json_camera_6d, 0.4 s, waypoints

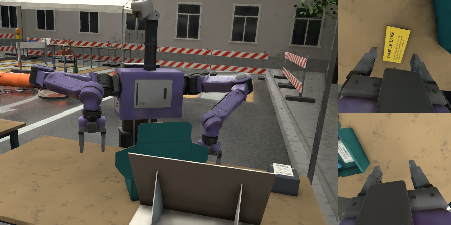R -291 136 1131, -6 97 25, -97 0 -23, 67. L 165 242 1297, -6 96 26, -94 -14 32, 82. Base. Camera 1388, 6 -97 -25
{"right": {"position": [-0.291, 0.136, 1.131], "rotation": [0.218, 0.261, -0.940, -0.974, 0.001, -0.225], "gripper": 0.067}, "left": {"position": [0.165, 0.242, 1.297], "rotation": [-0.345, 0.224, -0.912, -0.937, -0.140, 0.320], "gripper": 0.082}, "base": [0.000, 0.000, 0.000]}

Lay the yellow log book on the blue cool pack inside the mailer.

{"right": {"position": [-0.291, 0.136, 1.131], "rotation": [0.218, 0.261, -0.940, -0.974, 0.002, -0.225], "gripper": 0.067}, "left": {"position": [0.163, 0.283, 1.307], "rotation": [-0.345, 0.221, -0.912, -0.937, -0.138, 0.321], "gripper": 0.082}, "base": [0.000, 0.000, 0.000]}
